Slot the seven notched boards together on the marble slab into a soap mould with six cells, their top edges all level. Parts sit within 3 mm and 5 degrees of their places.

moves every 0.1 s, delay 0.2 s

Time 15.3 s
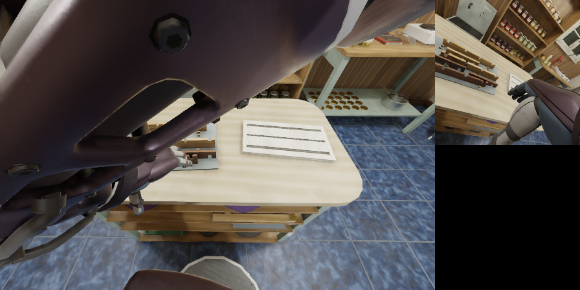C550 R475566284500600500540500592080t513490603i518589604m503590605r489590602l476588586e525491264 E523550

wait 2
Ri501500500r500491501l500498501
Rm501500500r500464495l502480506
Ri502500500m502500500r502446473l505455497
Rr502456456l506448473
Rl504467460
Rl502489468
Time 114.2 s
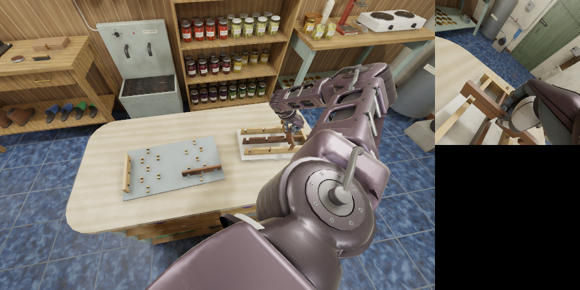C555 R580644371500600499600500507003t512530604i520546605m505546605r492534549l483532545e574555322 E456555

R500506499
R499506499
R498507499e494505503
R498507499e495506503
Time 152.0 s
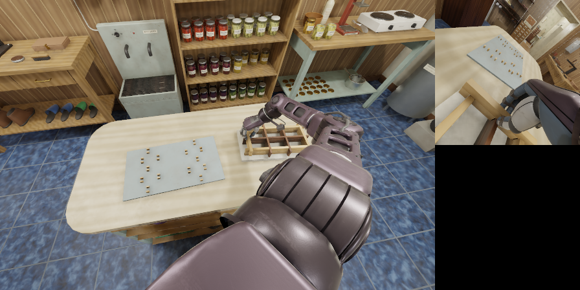C555 R535651368497600499400497492011t512527605i521550606m504550606r492533550l483532546e574582313 E456555

R502490494501501497500t501497500m501504500r500501504
R503494491501500497500i499501500m501501500
R503497488500500497500r500501503l500500501
R503499488500500497500r500500502l500500501
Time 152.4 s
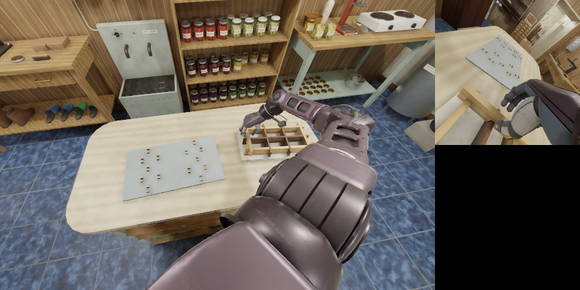C555 R536647367500600500400500493023t512521604i521557605m505557605r492534552l482532547e578575313 E456555

R504500488500501497500
R504500487500500497500r500500501
R504499487500500498500l500501501
R504499488501500498500
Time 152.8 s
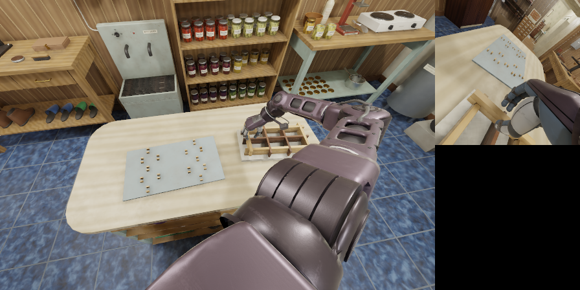C555 R538646362505600500400505494023t513522605i520557605m505557605r492534555l482532548e581571312 E456555

R503503490e505496496
R502507492l500500501
R500510496l500500501
R500512498
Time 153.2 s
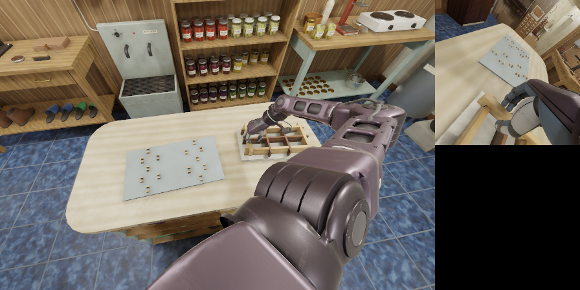C555 R539647358507600501400507494023t513522605i520557605m505557605r492534555l482533549e583569310 E456555

R500512499
R499510499
R499506499
hold
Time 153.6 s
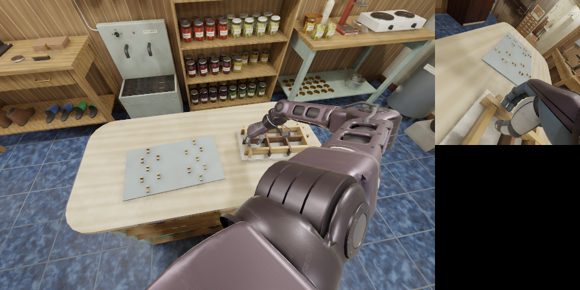C555 R540652357507600501400507494023t513522605i519557605m505557605r492534555l482533550e582572309 E456555

hold
R500494500t500494500i501508501m500508501
R501483499t500489500i501515501m500515500
R502469500500500500500m500512500
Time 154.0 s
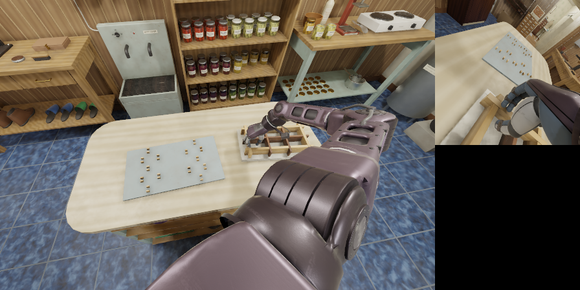C555 R539652358506600501400506494021t513522605i519556605m505556605r492534555l482533550e582573310 E456555

R505461499i500505500m500505500
R515458499e513501482
R525460500e513510476
R530468501m500499500
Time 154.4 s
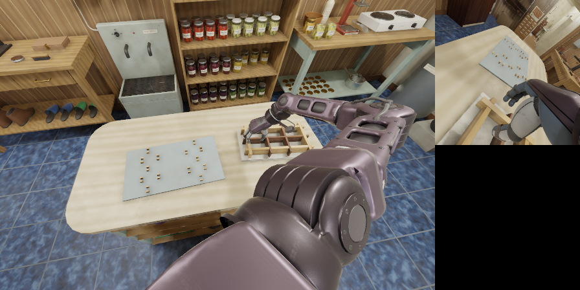C555 R541639357506600501400507493045t513511605i520569606m505569605r492534555l482533550e587567305 E456555

R529476501
R522483501
R515488501
R508493500
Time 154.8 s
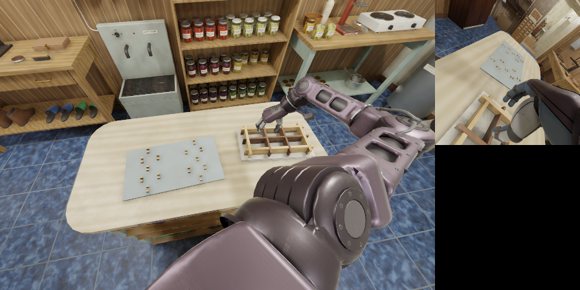C555 R553627358506600501400506494045t513511605i520568606m505568606r492534555l482533550e590570299 E456555

R503497500
hold
R499499500
hold
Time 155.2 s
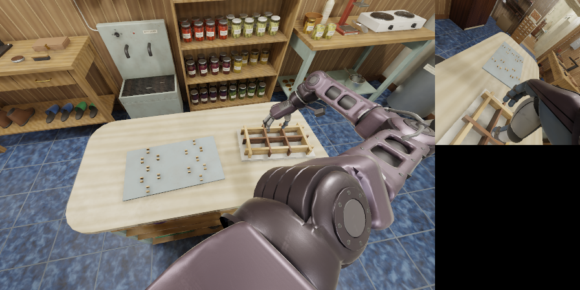C555 R557625358506600501400506494045t513510605i520568606m505568606r492534555l482533550e591569299 E456555

hold
hold
hold
hold
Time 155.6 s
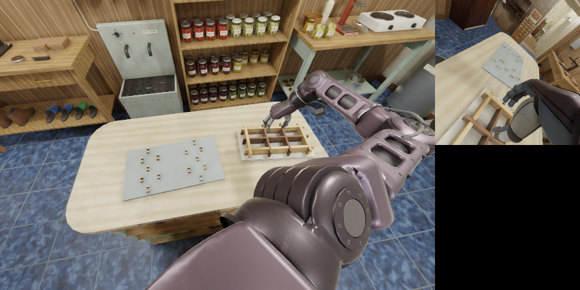C555 R557625358506600501400506494045t513510605i520568606m505568606r492534555l482533550e591569299 E456555

hold
hold
hold
hold
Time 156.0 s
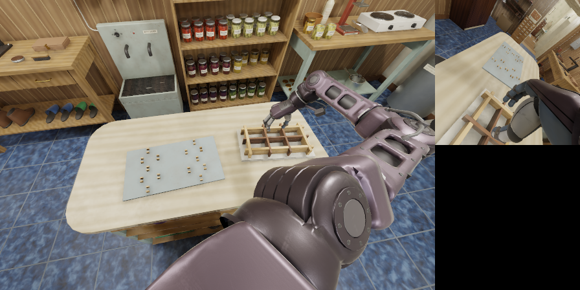C555 R557625358506600501400507494045t513511605i520568606m505568606r492534555l482533550e591569299 E456555

done
